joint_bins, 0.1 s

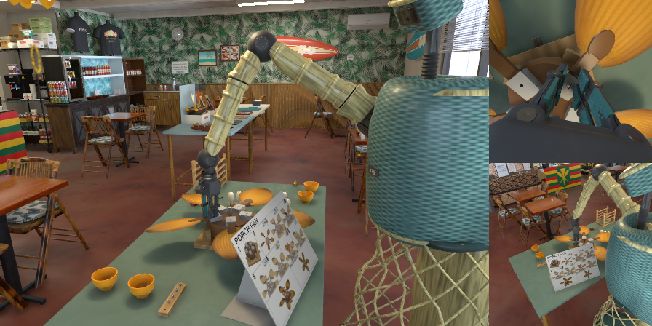R joints 129 20 0 106 -31 -25 -22, 701 -375 894, 0 0 -100, 57 -83 0, 22. Torso joints 722. Base. Camera 752 984 1491, -14 -95 -27, -99 15 -2

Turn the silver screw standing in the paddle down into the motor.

128 135 134 129 110 124 97 50 128 128 128 128
